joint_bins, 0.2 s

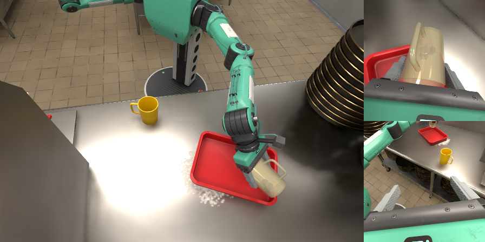R joints 88 32 -36 109 -74 81 -4, 482 -44 321, 14 84 -52, 99 -9 12, 110. L joints 102 46 -92 27 52 -81 -117, 720 792 103, 9 64 -76, 99 -14 0, 78. Torso joints 466. Camera 1052 672 710, -49 -27 -83, -55 83 5

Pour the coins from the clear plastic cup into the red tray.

128 128 128 128 128 128 128 255 128 128 128 128 128 128 128 172 128
